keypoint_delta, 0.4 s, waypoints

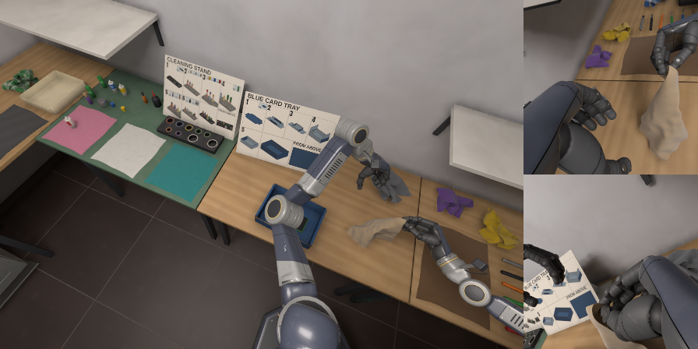R 505 741 261, -83 22 51, 52 0 85, 0, tips 16 48 121, 22 57 126, 5 49 123, -12 49 122, -27 51 109. L 392 697 376, 4 95 -31, -99 -2 -17, 50, tips 15 -15 124, 21 -79 125, 4 -80 126, -13 -80 122, -28 -83 110. Base. Camera 1004, 4 86 50, 100 -5 0

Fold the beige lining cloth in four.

R499500500t501510496i499487495m500499499l500501500 L452495489520516530527500549t500503500i500498500m500498500r500498500l500499500 B500500500
